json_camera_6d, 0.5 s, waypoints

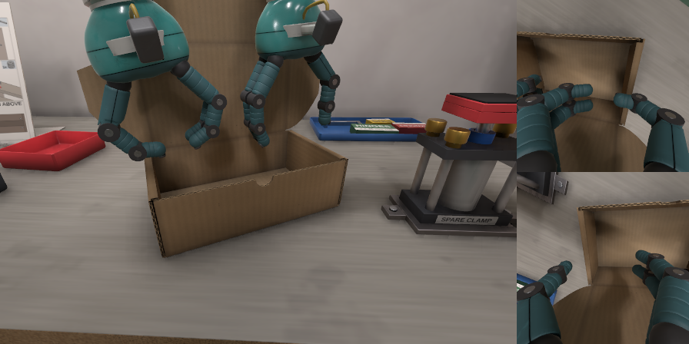R 51 -69 353, 10 86 50, -90 29 -32, 90, tips 0 -54 145, 12 54 147, -12 52 147. L -94 -26 296, 18 84 51, -89 36 -28, 26, tips 0 23 129, 12 -21 130, -12 -20 130. Base. Head -22 27. Camera 201, 0 -89 -45
{"right": {"position": [0.051, -0.069, 0.353], "rotation": [0.425, 0.418, -0.803, -0.900, 0.292, -0.325], "gripper": 0.090, "thumb": [0.000, -0.054, 0.145], "index": [0.012, 0.054, 0.147], "middle": [-0.012, 0.052, 0.147]}, "left": {"position": [-0.094, -0.026, 0.296], "rotation": [0.424, 0.402, -0.812, -0.887, 0.363, -0.284], "gripper": 0.026, "thumb": [0.000, 0.023, 0.129], "index": [0.012, -0.021, 0.130], "middle": [-0.012, -0.020, 0.130]}, "base": [0.000, 0.000, 0.000], "head": [-0.392, 0.464]}

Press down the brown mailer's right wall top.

{"right": {"position": [0.052, -0.072, 0.352], "rotation": [0.425, 0.410, -0.807, -0.899, 0.296, -0.322], "gripper": 0.092, "thumb": [0.000, -0.056, 0.145], "index": [0.012, 0.054, 0.147], "middle": [-0.012, 0.054, 0.146]}, "left": {"position": [-0.094, -0.025, 0.298], "rotation": [0.424, 0.400, -0.813, -0.887, 0.363, -0.284], "gripper": 0.026, "thumb": [0.000, 0.023, 0.129], "index": [0.012, -0.021, 0.131], "middle": [-0.012, -0.020, 0.130]}, "base": [0.000, 0.000, 0.000], "head": [-0.392, 0.464]}
